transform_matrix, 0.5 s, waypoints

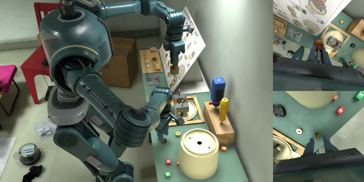R 329 -243 844, 0 -1 -100, -61 -79 0, 30. L 424 37 999, 0 1 -100, 25 -97 0, 17. Base. Camera 217 -1039 1734, 2 78 -63, 99 -8 -7
right matrix: 0.793 -0.610 0.002 0.329 -0.610 -0.793 -0.005 -0.243 0.005 0.003 -1.000 0.844; gripper: 0.030
left matrix: 0.969 0.248 0.001 0.424 0.248 -0.969 0.005 0.037 0.002 -0.005 -1.000 0.999; gripper: 0.017
base: 0.000 0.000 0.000

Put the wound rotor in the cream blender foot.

right matrix: 0.799 -0.602 0.002 0.329 -0.602 -0.799 -0.006 -0.243 0.005 0.004 -1.000 0.844
left matrix: 0.971 0.239 -0.007 0.433 0.239 -0.971 0.009 -0.058 -0.004 -0.011 -1.000 0.991; gripper: 0.000
